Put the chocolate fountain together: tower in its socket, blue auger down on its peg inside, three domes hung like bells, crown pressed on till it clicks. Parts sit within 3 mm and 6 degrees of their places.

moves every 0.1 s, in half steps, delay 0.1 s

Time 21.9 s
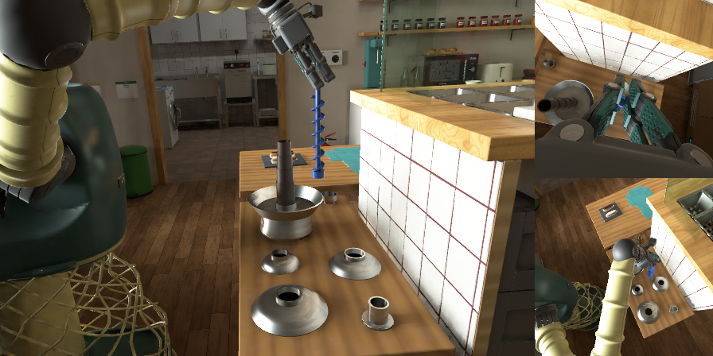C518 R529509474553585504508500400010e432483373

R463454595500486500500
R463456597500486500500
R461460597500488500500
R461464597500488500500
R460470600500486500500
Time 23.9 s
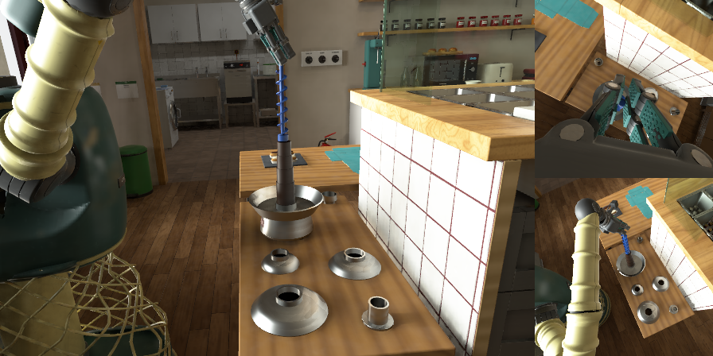C518 R511498521550585516530500405010e440466401

R500510500
R500508500
R500504500500500502500
hold
hold
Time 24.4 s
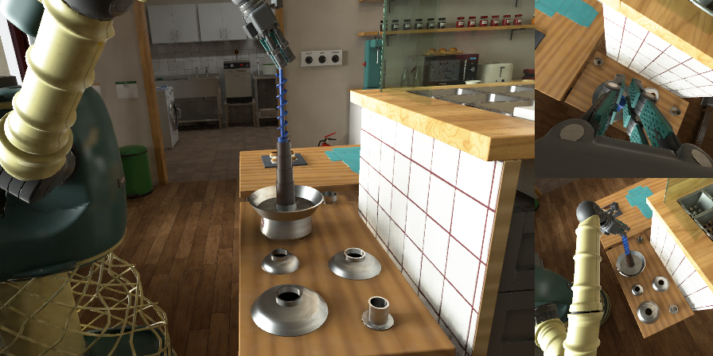C518 R511500521550585516530500405010e441467400

R498512500
R498528500
R500550500
R500568502
R500584502
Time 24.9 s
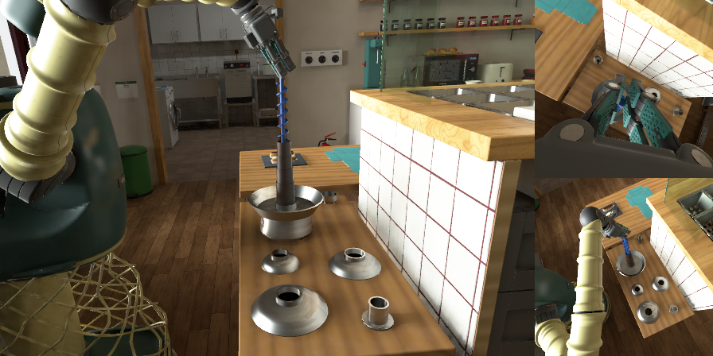C518 R511510521550585516530500405010e442469399

R498594500e523530489
R498600500e525534491
R500598500e523530493
R500592500e522528497
R498582502e520526498
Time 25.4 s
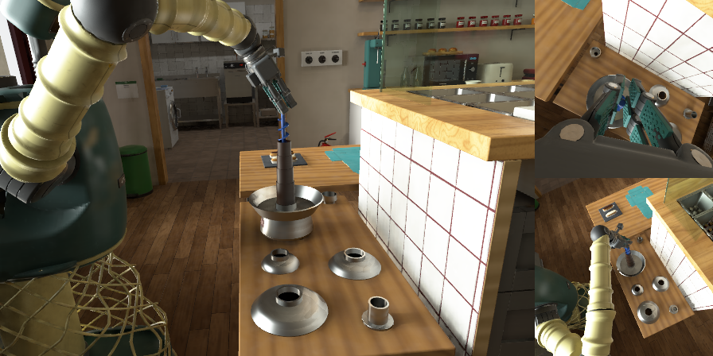C518 R511536521550585516530500405010e448477397

R498568500e518522500
R498548500
R498530500
R498520500
hold
